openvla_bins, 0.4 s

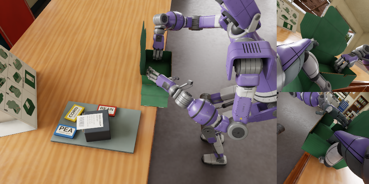R 127 -212 1521, -3 74 67, -11 67 -74, 6, tips 15 38 121, 21 58 123, 4 60 123, -12 60 120. L 135 -108 1361, 2 -52 85, 94 30 16, 96, tips 15 37 105, 21 -130 107, 4 -131 108, -13 -131 104. Base. Camera 1737, 2 -68 -73

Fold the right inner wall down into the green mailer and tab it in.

129 128 128 140 129 126 0 128 133 126 128 124 127 128 126 127 128 127 129 128 128 128 128 128 128 255 128 128 128 128 128 128 128 128 128 128 128 128 128 128 128
